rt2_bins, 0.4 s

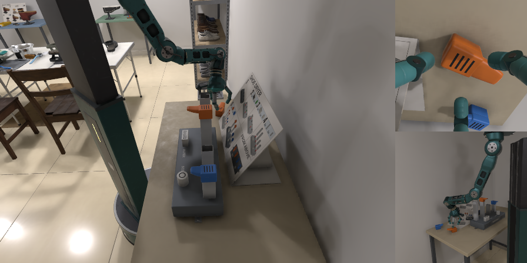R 402 -199 74, 13 -7 -99, 91 40 9, 67, tips 0 -42 153, 36 21 152, -36 21 153. Base. Camera -375 -842 689, 54 57 -62, 70 -72 -6

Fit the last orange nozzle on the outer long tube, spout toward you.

0 129 127 117 130 129 130 139 128 128 128 128 128 128 128 128 128 128 128 128
